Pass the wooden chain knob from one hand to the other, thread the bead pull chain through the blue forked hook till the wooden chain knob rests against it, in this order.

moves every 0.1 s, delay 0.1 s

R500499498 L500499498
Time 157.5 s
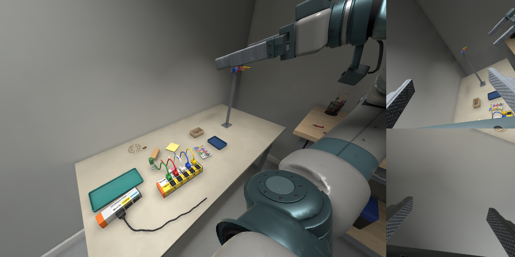C534 R527511345441529576426519435128e628539326 L415479272554507584574543448128e353555212 E453533

B500497496
B502490486
B503480473
R504501503 B505469460
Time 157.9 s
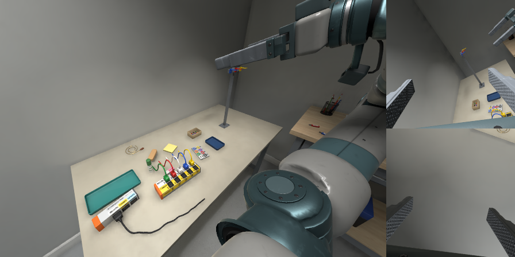C534 R527510345442529576426520435128e628539327 L415479272554507584574543449128e353555211 E453533

B505460448
B506453438
B506447431
B506444426
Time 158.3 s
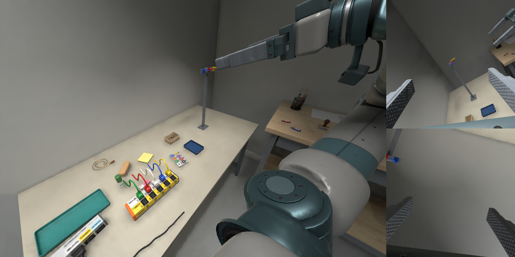C534 R528511345441529576426519435128e625539327 L415479272554507584574543448128e352554206 E453533

B506443424
B506444425
B506447429
B505451435
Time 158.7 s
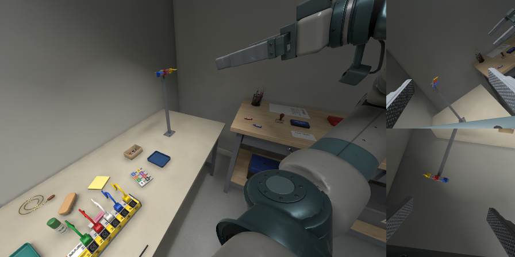C534 R528511344441529575426519435128e629539325 L415479272554507584574543448128e353554212 E453533

B505458444
B504466454
B504476467
B502486481
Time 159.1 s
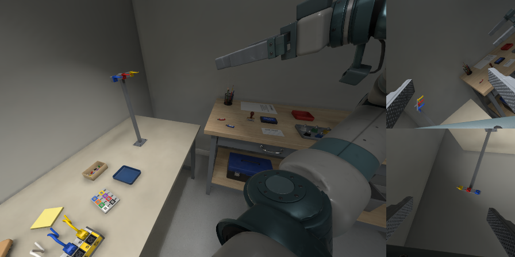C534 R527511344441529575426519435128e628538324 L415479272554507584574543448128e352555211 E453533

hold
L498500496
hold
hold
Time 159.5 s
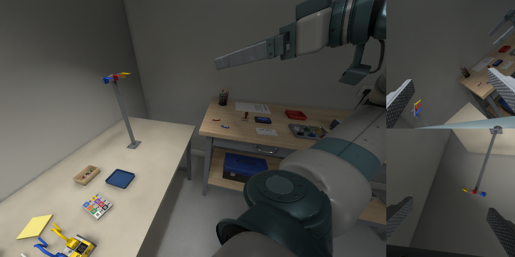C534 R527510344441529576426519435128e629539326 L415479272554507584574543449128e353555213 E453533

hold
hold
hold
hold
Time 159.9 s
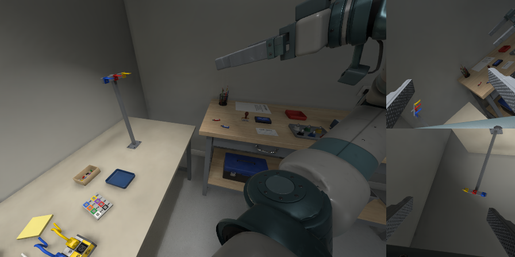C534 R527511345441529575426519435128e628539326 L415479272554507584574543448128e352554212 E453533

hold
hold
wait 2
E513500
E540500
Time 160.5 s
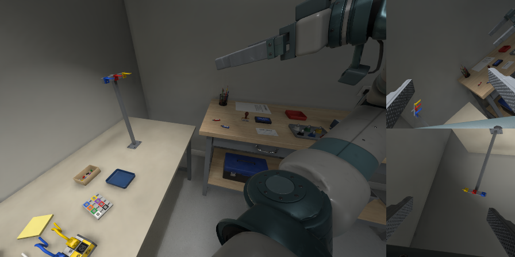C534 R528511344441529576426519435128e629539326 L415479272554507584574543448128e353554213 E453533

E575499
E606499
E625499
E627499
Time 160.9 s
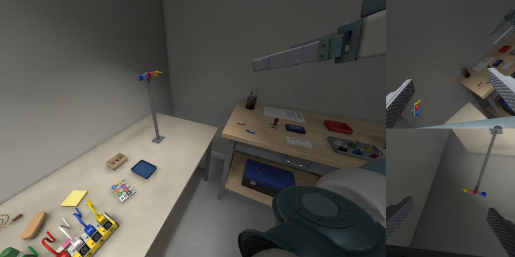C534 R563511330468529590410519462128e653539280 L434479297578507562554543428128e356555260 E471533

E613499
E583500
E548500
hold
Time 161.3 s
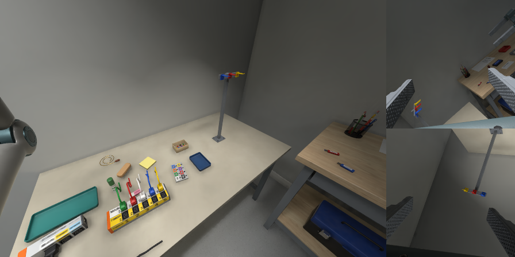C533 R601511294509529595402519503128e662539212 L469479318597507524519543412128e382555317 E496533

hold
hold
hold
hold
hold
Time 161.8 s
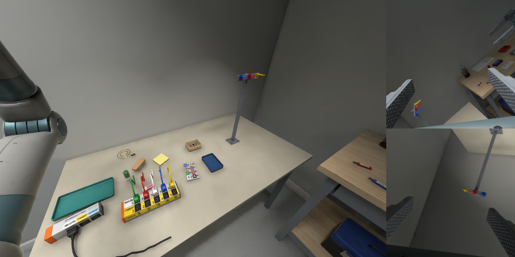C533 R605511287516529594402519510128e660539200 L476479320598507517512543411128e390555325 E500533

R499501502500499499497 L495509504499499501497
R499503506499498498500 L491520511498498502500
R499506512498496497497 L484536522496497504497
R498508516498494497500 L479549530494496506500
R498509519497493496497 L475557535493495507497
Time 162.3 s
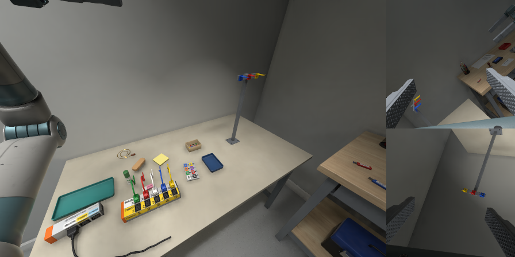C533 R605512289514530594403521507122e662541204 L473486324598510519513541410122e386562324 E500533

R498510520497493496500 L474561536493494508500e482544486
R499510520497494495497 L473561536493494508497e482543484
R499510519497494495500 L473561536493494508500
R499511519497493495497 L472561536493494508497
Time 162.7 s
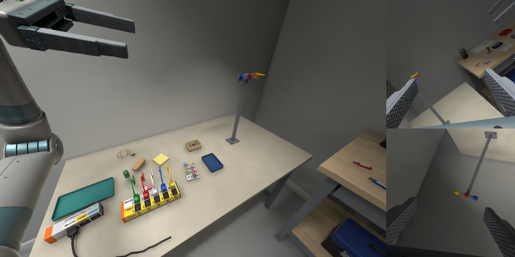C533 R605515296508533594403526499116e664544213 L465505336595519524516535408116e380576318 E500533

R499510519497493496500 L472562536493494508500
R498511520498493496497 L471562536493494508497
R499511520498493496500 L470562536493494508500
R499511520498493495497 L469561535492493508497e487529479
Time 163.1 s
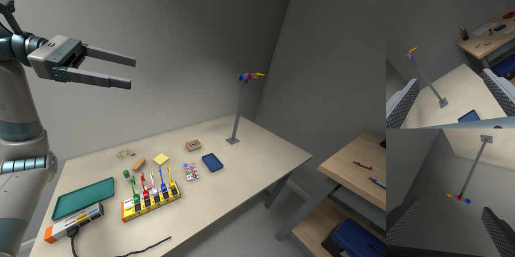C533 R605519302502536593405530491110e667550224 L457525348592529528519529406110e374587311 E500533

R499511520497493495500 L469561534492493508500
R499511520497494495497 L468561534492493508497
R499511520497494496500 L467561534493494508500
R499510519497494496497 L466560533493494508497
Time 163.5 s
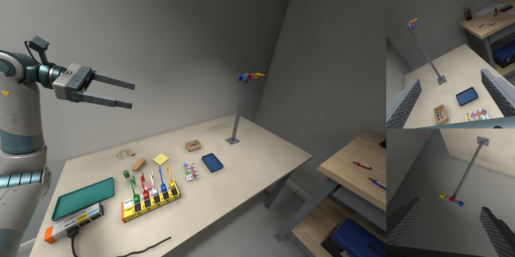C533 R605522308497538592407534483104e667555235 L448542358588537531523524406104e371594306 E500533

R499510519497493496500 L465560533493494508500
R500511519497493495497 L464560532493494508497e493514486
R500511520497493495500 L463560532493494508500e495514487
R500511520497494495497e498511510 L462559531493494508497
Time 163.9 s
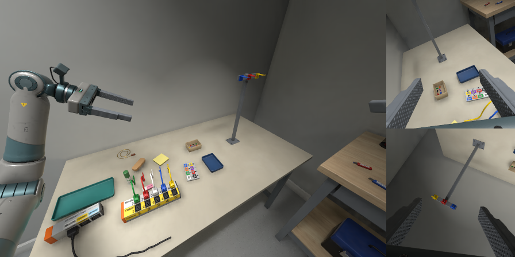C533 R605526316492542590411538474098e666562248 L436564370581548533527518405098e368601300 E500533

R499511520497494495500e500507501 L462558531493493508500
R499510519497494495497e501506499 L460558530493493508497
R500510518498493496500e498509504 L459558528493493508500
R500510519497493496497e498509510 L457558528493494508497
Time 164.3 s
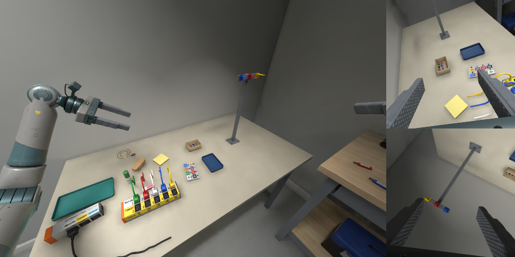C533 R605530322488545588415541468092e666563248 L425580380576556533532513406092e367603297 E500533

R500511520497493496500e498509510 L457557528493494508500
R500511520497493496497 L456557528493494508497
R499511519498493496500 L456556527493493508500
R500510519498493495497 L457557527493493508497
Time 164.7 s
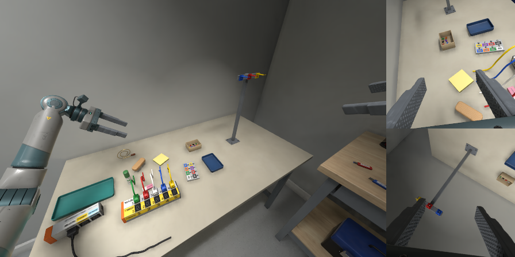C534 R605533329483549585420544458086e665567252 L410601390568565533537508407086e366603296 E500533

R500511519498494495500 L459558526493493508500
R500511519497494495497 L463560526493493508497
R499511519497493496500 L467563525493493508500
R500510518497493496497 L474566524493493509497
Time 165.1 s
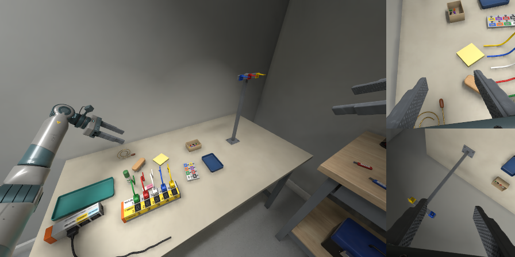C534 R605537335480552583425547453080e665568254 L399618398562572532542504409080e368602298 E500533

R500509516498494496500 L481568522494494508500
R500507512499496497497 L490566519494495508497
R500504508499497498500 L496560515496495506500e523510516
R500502504499498499497 L502547511497497505497
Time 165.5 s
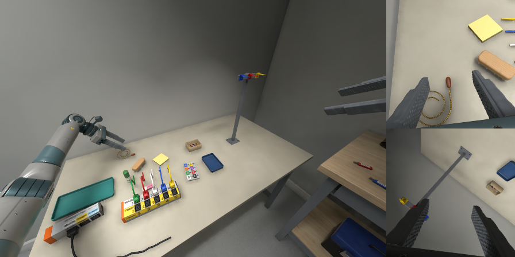C534 R605540341476556580431548446074e664569258 L392642405553580529548500412074e374602304 E500533

L504534507499498503500
R500500499500500500497 L503519504500499502497
R500499499 L502509501
R500499499501500500497 L501503500500499500497
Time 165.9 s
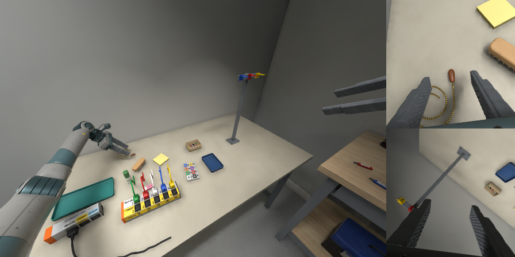C534 R605541342475556579432548444068e663570258 L392653408550582529550500413068e378605306 E500533

hold
R500499499500500500497 L500499499500500500497
hold
R499499498500500500497 L500498499500500500497
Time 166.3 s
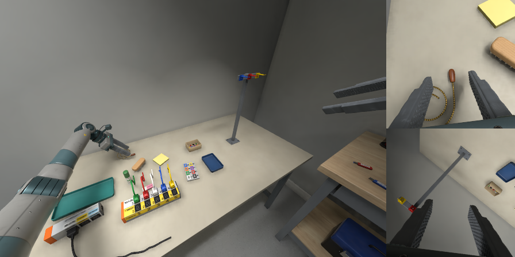C534 R605541342476556579432548445062e663570258 L393653408550582529550500414062e378605306 E500533

L500499499
R500499498500500500497 L500499499500500500497
hold
R500499499500500500497 L500499499501500500497
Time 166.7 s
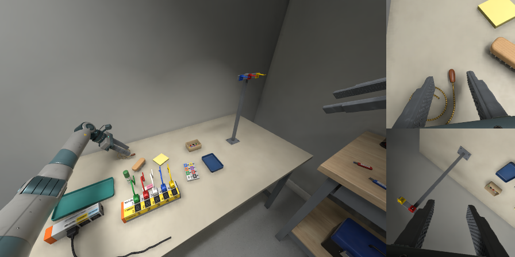C534 R605541342475556579432548445056e663570258 L393653408550582529550500414056e378605306 E500533

hold
R499499499500500500497 L500499499500500500497
hold
L500499499500500500497
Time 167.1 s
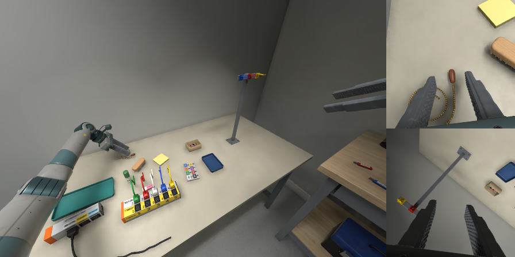C534 R605541342475556579432548445050e663570258 L393653408550582529550500414050e378605306 E500533

hold
L501500499500500500497
L505504501
L509508503500501500497
